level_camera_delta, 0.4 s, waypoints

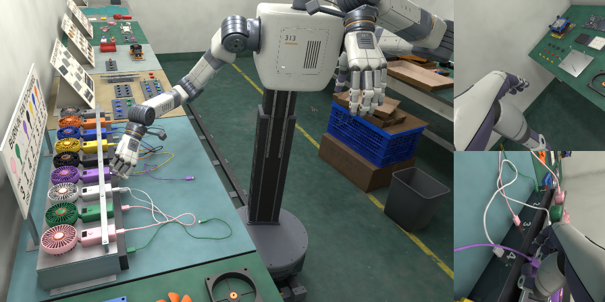R -334 708 926, -58 79 -18, 32 2 -95, 9, tips 18 30 107, 18 64 108, 6 43 74, -10 40 66, -22 39 60. L 276 293 691, 0 100 0, -4 0 100, 96, tips 15 12 123, 21 -106 124, 4 -106 125, -13 -107 122, -28 -104 102. Base. Camera 791, 3 54 84, 100 -5 0

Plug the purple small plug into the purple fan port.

R500503500496500505498t500502500i500497500m500500500r500500500l500500500 L500500500 B500500500
